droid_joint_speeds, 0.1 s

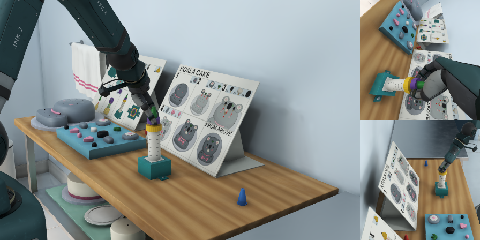R joints -24 23 109 4 -38, 605 235 968, 35 -25 -90, 59 81 1, 28, tips 14 24 124, 21 67 125, 4 66 125. Torso joints 587. Base. Camera -116 -687 1285, 64 72 -27, 75 -66 1

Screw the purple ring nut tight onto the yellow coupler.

[0.06, 0.10, -0.27, 0.44, 0.97, 0.86, 0.000, 0.000, 0.000, 0.000, 0.000, 0.000, 0.000, 0.000, 0.000, 0.000, 0.000, 0.000, 0.00]
